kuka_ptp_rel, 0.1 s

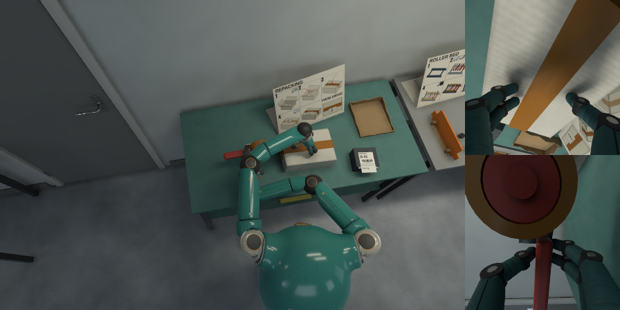R joints 114 -5 -93 72 -2 -95 -74, 549 256 140, 99 13 -1, 0 -3 -100, 16, tips 0 -16 145, 12 18 147, -12 16 146. L joints 122 32 -79 67 -80 75 94, 599 -72 123, 11 -25 -96, 85 53 -4, 71, tips 0 44 145, 12 -44 146, -12 -43 146. Torso joints 389. Base. Camera -78 268 1595, 39 3 -92, 1 -100 -3

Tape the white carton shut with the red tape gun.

R: PTP_REL {A1 -0.15, A2 0.59, A3 -0.14, A4 0.89, A5 0.08, A6 -0.71, A7 -0.22}
R: GRIP(1.0)
L: GRIP(69.4)
